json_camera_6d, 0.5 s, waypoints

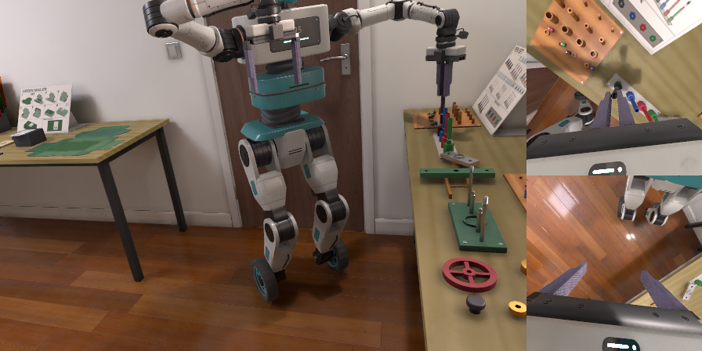R 39 -261 1094, 13 91 39, 90 -27 34, 128. L 676 -311 1433, 13 91 38, 53 26 -81, 14. Base. Camera 1264, -13 -91 -39
{"right": {"position": [0.039, -0.261, 1.094], "rotation": [-0.416, -0.303, 0.858, 0.900, -0.272, 0.340], "gripper": 0.128}, "left": {"position": [0.676, -0.311, 1.433], "rotation": [0.839, -0.309, 0.449, 0.529, 0.264, -0.807], "gripper": 0.014}, "base": [0.000, 0.000, 0.000]}

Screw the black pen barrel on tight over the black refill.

{"right": {"position": [0.039, -0.261, 1.094], "rotation": [-0.416, -0.302, 0.858, 0.900, -0.272, 0.340], "gripper": 0.128}, "left": {"position": [0.690, -0.329, 1.481], "rotation": [0.594, -0.382, 0.708, 0.795, 0.140, -0.591], "gripper": 0.012}, "base": [0.000, 0.000, 0.000]}
